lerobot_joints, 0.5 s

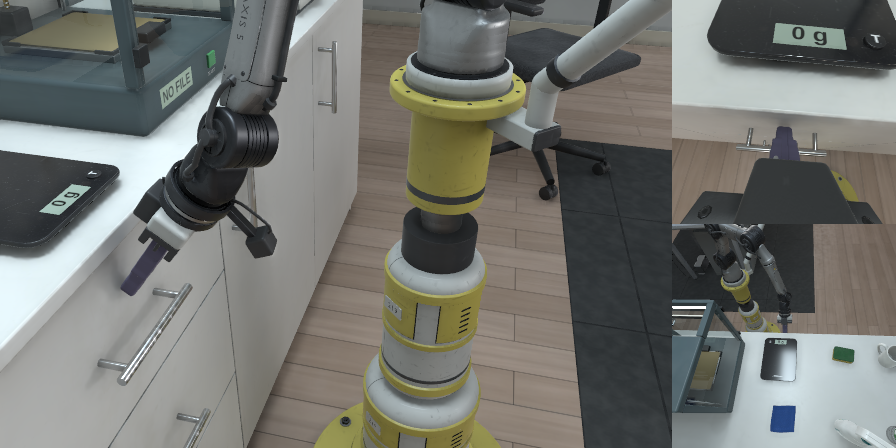R joints -16 18 67 76 -89 31 145, 452 4 152, 41 -41 -81, -71 -70 -1, 0. Camera 553 600 600, -44 -71 -55, -85 52 1
{"j1.pos": -16.2, "j2.pos": 17.7, "j3.pos": 66.5, "j4.pos": 76.1, "j5.pos": -89.3, "j6.pos": 30.7, "j7.pos": 145.5, "grip.pos": 0}

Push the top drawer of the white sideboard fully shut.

{"j1.pos": -15.0, "j2.pos": 18.3, "j3.pos": 66.0, "j4.pos": 75.5, "j5.pos": -89.4, "j6.pos": 30.3, "j7.pos": 144.4, "grip.pos": 0}
